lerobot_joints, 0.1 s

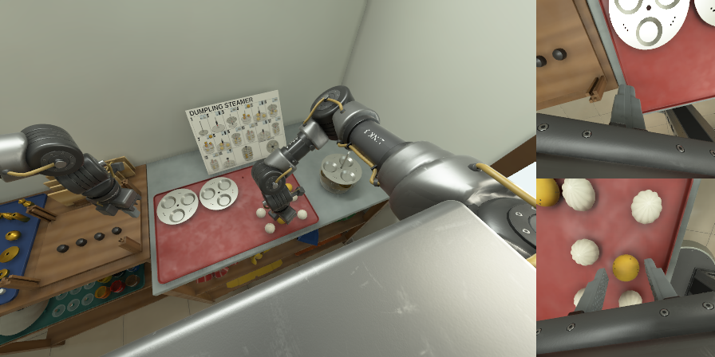R joints 79 15 -126 110 -69 -27 74, 394 -200 48, 8 -19 -98, -93 -38 0, 52. L joints 96 33 -117 100 -66 1 -55, 521 267 187, 0 0 -100, -50 -87 0, 0. Torso joints 859. Base. Head -22 54. Camera 118 -27 745, 54 -22 -81, -37 -93 0
{"right_j1.pos": 78.6, "right_j2.pos": 15.1, "right_j3.pos": -125.8, "right_j4.pos": 109.6, "right_j5.pos": -68.5, "right_j6.pos": -26.6, "right_j7.pos": 74.0, "right_grip.pos": 47, "left_j1.pos": 96.1, "left_j2.pos": 33.4, "left_j3.pos": -116.7, "left_j4.pos": 99.6, "left_j5.pos": -66.3, "left_j6.pos": 1.4, "left_j7.pos": -54.8, "left_grip.pos": 0, "t1.pos": 859.2, "forward.pos": 0.0, "left.pos": 0.0, "turn_left.pos": 0.0, "pan.pos": -21.9, "tilt.pos": 54.3}

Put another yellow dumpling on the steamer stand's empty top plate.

{"right_j1.pos": 76.2, "right_j2.pos": 14.8, "right_j3.pos": -126.3, "right_j4.pos": 106.1, "right_j5.pos": -66.7, "right_j6.pos": -27.8, "right_j7.pos": 71.1, "right_grip.pos": 47, "left_j1.pos": 96.1, "left_j2.pos": 33.4, "left_j3.pos": -116.7, "left_j4.pos": 99.6, "left_j5.pos": -66.3, "left_j6.pos": 1.4, "left_j7.pos": -54.8, "left_grip.pos": 0, "t1.pos": 859.3, "forward.pos": -0.2, "left.pos": -0.1, "turn_left.pos": 0.0, "pan.pos": -22.0, "tilt.pos": 54.3}
